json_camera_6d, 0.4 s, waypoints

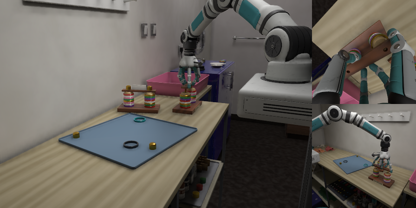R 178 -117 1538, 0 96 27, -93 -10 36, 30, tips 0 -25 147, 89 -29 145, 13 18 145, -13 18 145, -89 -29 145. Base. Camera 443, 0 -96 -27
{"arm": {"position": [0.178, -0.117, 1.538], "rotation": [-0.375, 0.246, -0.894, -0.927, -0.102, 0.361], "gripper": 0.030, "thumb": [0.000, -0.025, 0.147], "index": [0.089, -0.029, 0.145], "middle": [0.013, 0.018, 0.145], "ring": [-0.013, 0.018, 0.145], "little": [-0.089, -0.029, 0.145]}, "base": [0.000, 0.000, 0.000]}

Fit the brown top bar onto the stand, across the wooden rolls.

{"arm": {"position": [0.179, -0.108, 1.540], "rotation": [-0.375, 0.247, -0.893, -0.927, -0.102, 0.361], "gripper": 0.016, "thumb": [0.000, -0.015, 0.142], "index": [0.089, -0.029, 0.145], "middle": [0.011, 0.010, 0.142], "ring": [-0.011, 0.009, 0.142], "little": [-0.089, -0.029, 0.145]}, "base": [0.000, 0.000, 0.000]}
